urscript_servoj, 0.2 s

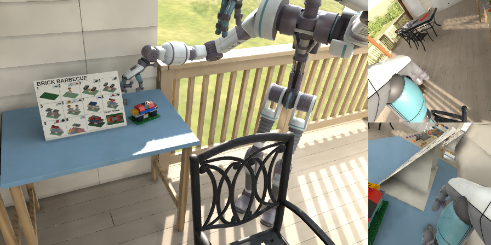R joints -13 43 41 94 46 -58 11, 421 -805 875, 11 5 -99, 82 -57 6, 30, tips 24 23 133, 25 93 135, 9 54 92. L joints 126 15 -82 87 -102 94 -109, 682 -128 1478, 0 0 -100, -100 0 0, 119, tips 21 14 152, 30 -130 154, 6 -130 154. Torso joints 552. Base. Camera 1707 310 1803, -72 -41 -56, -53 84 7
servoj([-0.2332, 0.7426, 0.7116, 1.6449, 0.8114, -1.0050, 0.1966]) # right
rq_move(190) # right
set_thumb([0.024, 0.023, 0.133]) # right
set_index([0.025, 0.093, 0.135]) # right
set_middle([0.009, 0.054, 0.092]) # right
servoj([2.1972, 0.2591, -1.4238, 1.5194, -1.7746, 1.6483, -1.9011]) # left
rq_move(0) # left
set_thumb([0.021, 0.014, 0.152]) # left
set_index([0.030, -0.130, 0.154]) # left
set_middle([0.006, -0.130, 0.154]) # left
set_torso([0.552])
set_base([0.000, 0.000, 0.0000])

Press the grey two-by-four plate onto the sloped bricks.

servoj([-0.1547, 0.7064, 0.6924, 1.5561, 0.6325, -0.9947, 0.3567]) # right
rq_move(193) # right
set_thumb([0.024, 0.024, 0.133]) # right
servoj([2.1964, 0.2567, -1.4249, 1.5157, -1.7750, 1.6479, -1.9029]) # left
